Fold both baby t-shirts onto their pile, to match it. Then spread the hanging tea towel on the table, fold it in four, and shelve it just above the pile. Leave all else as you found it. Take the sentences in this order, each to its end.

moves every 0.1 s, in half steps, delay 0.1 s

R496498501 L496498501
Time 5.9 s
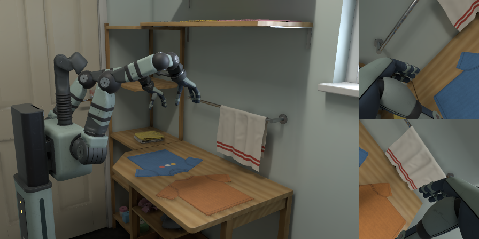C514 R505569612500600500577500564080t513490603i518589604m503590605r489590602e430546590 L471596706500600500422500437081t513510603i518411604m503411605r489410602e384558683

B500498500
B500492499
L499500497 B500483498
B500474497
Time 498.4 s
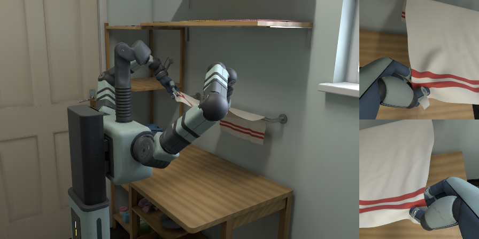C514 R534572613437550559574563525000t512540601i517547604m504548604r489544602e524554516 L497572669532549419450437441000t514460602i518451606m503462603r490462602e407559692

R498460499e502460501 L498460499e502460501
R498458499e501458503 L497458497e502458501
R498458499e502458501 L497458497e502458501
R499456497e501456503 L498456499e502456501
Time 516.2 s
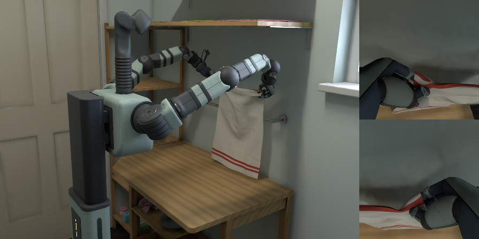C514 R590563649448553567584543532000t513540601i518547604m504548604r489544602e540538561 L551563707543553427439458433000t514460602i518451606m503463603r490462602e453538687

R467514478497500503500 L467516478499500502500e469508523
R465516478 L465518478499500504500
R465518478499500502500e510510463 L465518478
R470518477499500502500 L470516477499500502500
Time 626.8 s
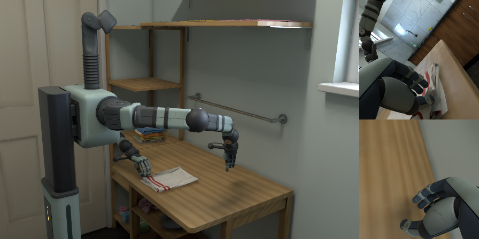C514 R556646626500600499524501597032t513517604i518562605m503562605r489562602e513574550 L458668646534586461443552564014t512474605i518448605m503448605r489448602e390603726

L494496504513500511500t500501500i500499500m500498500r500498500
L494496506513500511500t500504500i500496500m500495500r500495500
L494498506513500511500t500507500i500493500m500493500r500493500
L493500508513500511500t500507500i500493500m500493500r500493500
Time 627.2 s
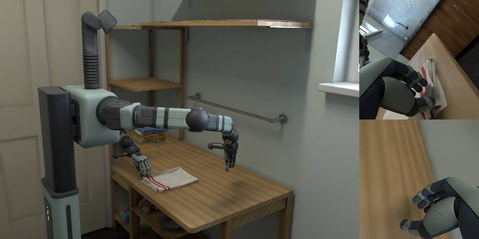C514 R556646626500600500524501597032t513517604i518562605m503562605r489562602e513573550 L457668647527591470439540568020t512477605i518445605m503444605r489444602e391600727

L492502510511500510500
L490502509511500510500
L490504511511500512500
L489504513513500511500
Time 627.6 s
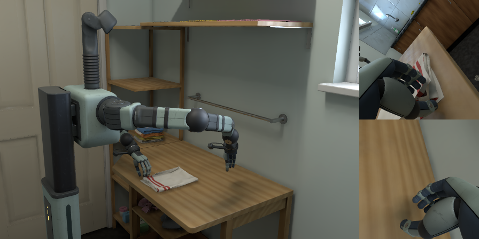C514 R556646626500600499524501597032t513517604i518562605m503562605r489562602e513573550 L455669649520596478436529571032t512483604i518439605m503438605r489438602e393597728

L488504515511502510500
L488502517510500508500
L487502521508500507500
L485502520508500507500
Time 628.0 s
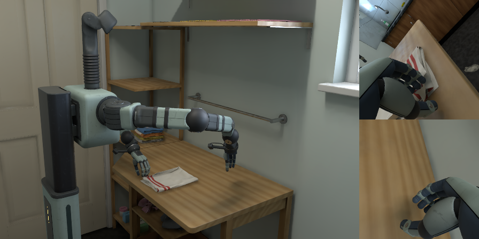C514 R556646626500600500524501597032t513517604i518562605m503562605r489562602e513573550 L453670653513598486434519573032t512483604i518439605m503438605r489438602e395593728

L485500520506500506500e490492503
L489490520504496506500
L494480517505492504500
L500468517505490504500
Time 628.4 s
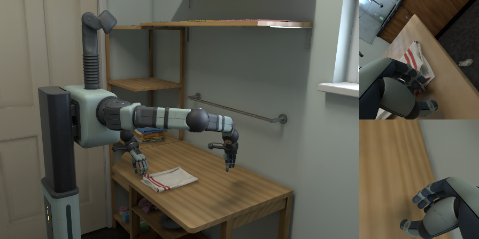C514 R556646626500600499524501597032t513517604i518562605m503562605r489562602e513574550 L451669657509599490432513572032t512483604i518439605m503438605r489438602e392591729

L504462520503492503500
L507458522503492503500
L508460520503490503500
L510466520503488503500
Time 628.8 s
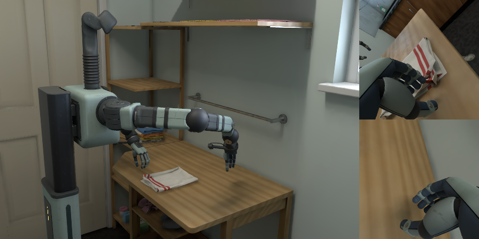C514 R556646626500600500524501597032t513517604i518562605m503562605r489562602e513574550 L452661662507600493427510568032t512483604i518439605m503438605r489438602e391584731

L513472524503484503500
L519474525503484503500
L522476529503484503500
L526476530501484503500
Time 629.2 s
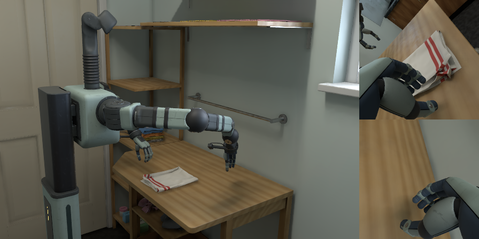C514 R556646626500600499524501597032t513517604i518562605m503562605r489562602e513574550 L456655667505600496420506560032t512483604i518439605m503438605r489438602e390579731

L528478531501482503500
L531478534503482503500e510486501
L534480535503484503500
L538482536503484503500
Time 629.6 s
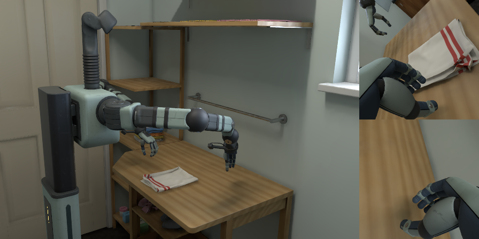C514 R556646626500600500524500597032t513517604i518562605m503562605r489562602e513573550 L462650674503600498413504549032t512483604i518439605m503438605r489438602e392575731

L541484540503484503500
L545484541503484503500
L544486538501484503500
L528492524
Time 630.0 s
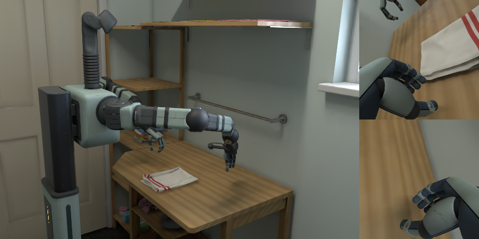C514 R556646626500600499524501597032t513517604i518562605m503562605r489562602e513573550 L470648681501600500408501540032t512483604i518439605m503438605r489438602e396571730

hold
L497498501500500500500
hold
hold
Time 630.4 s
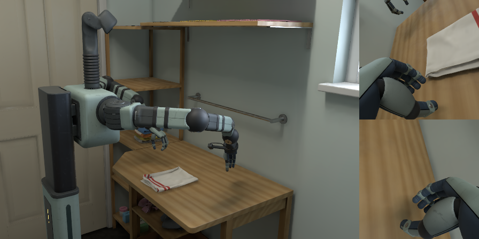C514 R556646626500600499524501597032t513517604i518562605m503562605r489562602e513573550 L474647684500600500407500536032t512483604i518439605m503438605r489438602e398570730

B499500500
B493498500
B481494500
B467489500
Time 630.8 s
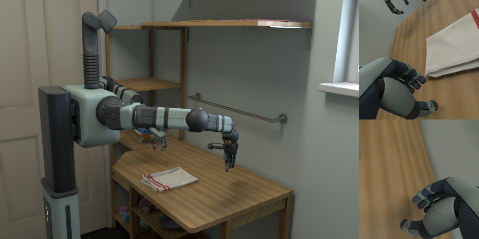C514 R555647625500600499524501597032t513517604i518562605m503562605r489562602e512573549 L473647684500600499407500536032t512483604i518439605m503438605r489438602e397570729

B455485501
L493494489 B446483501
B442482501
B442482500
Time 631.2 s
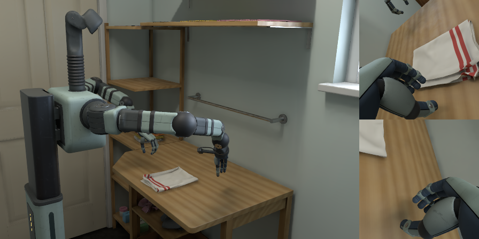C514 R542646608500600500524500597032t513517604i518562605m503562605r489562602e501573534 L459646666500600500407500536032t512483604i518439605m503438605r489438602e385570715

B445483500
B452485501
B462488501
B475492500
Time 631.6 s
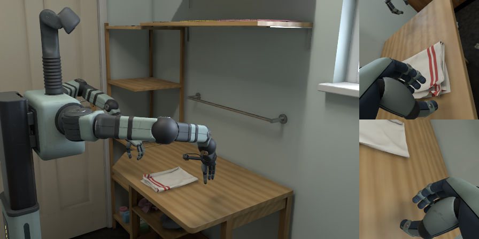C514 R527646590500600500523500597032t513517604i518562605m503562605r489562602e486573517 L445646648500600500407500536032t512483604i518439605m503438605r489438602e370570696

B489496500
hold
hold
hold
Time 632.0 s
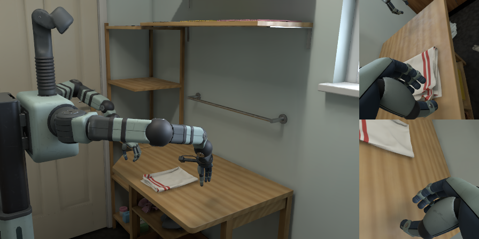C514 R525647587500600499523501597032t513517604i518562605m503562605r489562602e482574511 L443647645500600500407500536032t512483604i518439605m503438605r489438602e366570690

hold
hold
hold
hold
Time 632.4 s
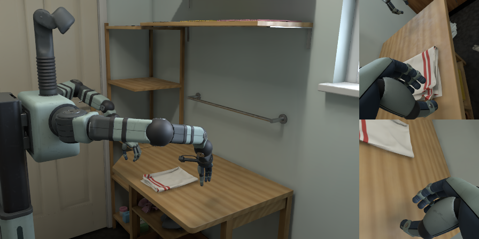C514 R525646586500600500523500597032t513517604i518562605m503562605r489562602e482573511 L442646645500600500407500536032t512483604i518439605m503438605r489438602e366570690

hold
hold
hold
R485498507502502501500t500499500i500501500m500501500r500501500 L501500498498496499500t500501500i500499500
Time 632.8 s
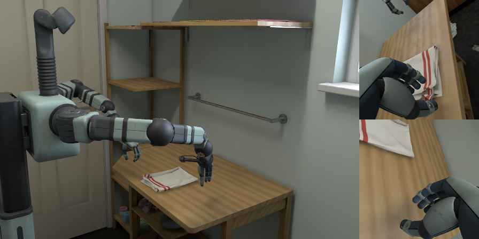C514 R525647587500600499523501597032t513517604i518562605m503562605r489562602e482573511 L442647645500600500407500536032t512483604i518439605m503438605r489438602e366570690

R473500516502506501500t500498500i500502500 L506502500496492499500t500502500m500499500r500499500
R465504522503508503500 L510502501496488499500i500498500
R462504525503508503500t500498500m500502500r500502500 L512504502496488499500i500499500
R457504526503510503500t500498500i500501500 L513504500496486499500t501502500i500498500m500498500r500498500
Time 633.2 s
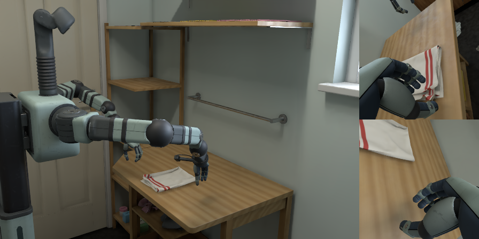C514 R520647590498600501527499596034t513516604i518563605m503563605r489563602e482574510 L444647645501600497405502530034t512484604i518437605m503437605r489437602e367571690

R455504527505510504500i500501500m500502500r500502500 L513506500494484498500
R454506529505510504500t500498500i500502500m500502500r500502500 L513506500494484498500t500503500i500498500m500497500r500497500
R452508530505512504500 L515508501494482498500t500501500m500499500r500499500
R451508532505512504500t500497500i500503500m500502500r500502500 L515510501494482498500t500503500i500497500m500497500r500497500
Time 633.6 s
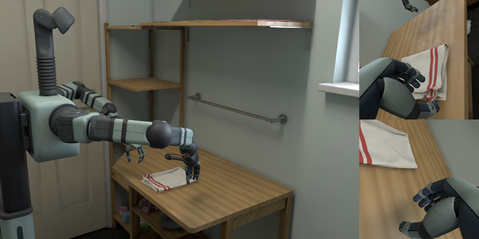C514 R512648596496600504533498594038t513514604i518564605m503565605r489565602e482575510 L447648645502600494402503520038t513486604i518436605m503435605r489435602e369572689

R452510530505512504500t500498500i500502500 L515510501492482497500t500501500i500499500m500499500r500499500
R452510530504512506500t500497500i500503500m500503500r500503500e502520511 L513510500492480497500t500503500i500497500m500497500r500497500
R452510530506512506500t500499500i500501500m500501500r500501500e503518516 L513510500494480498500t500501500i500499500m500499500r500499500
R454512531505514504500t500497500i500503500m500503500r500503500e504518520 L515512501494480498500t500504500i500497500m500497500r500496500
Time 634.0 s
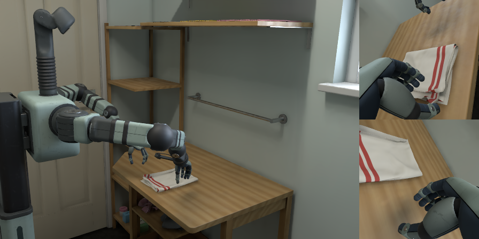C514 R500651603492599508543496590043t512511604i518567605m503568605r489568602e482578512 L451651645505599489400505504043t513488605i518433605m503433605r489433602e371575689

R456512529505514504500t500498500i500501500m500501500r500501500 L515514501492480497500t500501500i500499500m500499500r500499500
R457514526505512504500t500497500i500503500m500503500r500503500 L513514500492482497500t500503500i500497500m500497500r500497500
R460514524505510504500 L510512501495482496500
R461514522505510504500 L508514501496484499500
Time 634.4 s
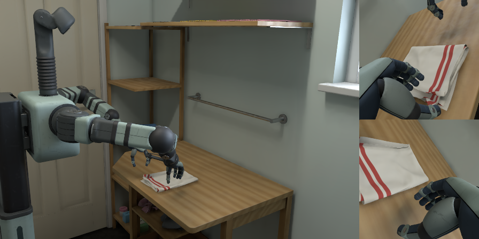C514 R492654609490599513552494585048t512509604i518570605m503570605r489570602e483581516 L454654645508598484401506490047t512491605i518431605m503430605r489430602e373578688

R462514523503508503500 L509514499496488499500
R468516521503508503500 L511514499496490499500
R468516519503508503500 L508516501496490499500
R471516516504506501500 L506516500496490499500
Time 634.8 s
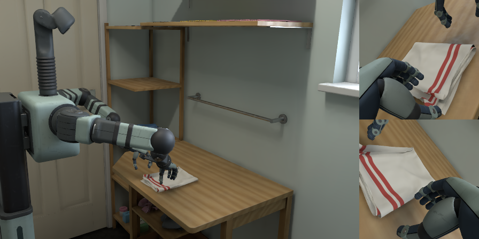C514 R484658614488598516558494582050t512508604i518571605m503571605r489571602e483584521 L457657646510598482402507480050t512492605i518430605m503429605r489429602e375580687

R474514514504506501500 L507516498496490499500
R476514513501506503500 L507514498496490499500
R479512512501506503500 L504512499498492499500
R484510509502506501500 L504512501498492499500e503516497
